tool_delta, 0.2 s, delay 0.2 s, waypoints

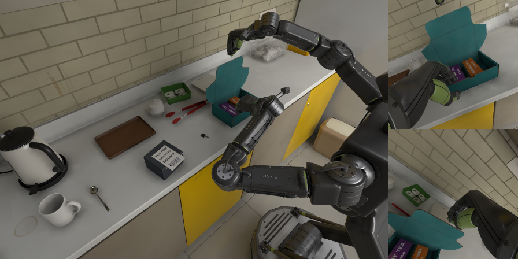R 157 431 949, -19 95 23, -60 -30 74, 0, tips 15 41 124, 21 51 125, 5 49 125, -12 51 122, -28 53 109. L 233 626 766, 12 91 39, 63 24 -74, 24, tips 15 -27 124, 21 -66 125, 4 -67 125, -13 -67 122, -28 -69 109. Base. Camera 747, -2 69 72, 100 3 0

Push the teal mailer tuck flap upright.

R501499503501500500500t501502499i500497499m500499500r500500500l500500500 L461426504500500500500t500500500i499501500m501500500r500500500l500501500 B500500500
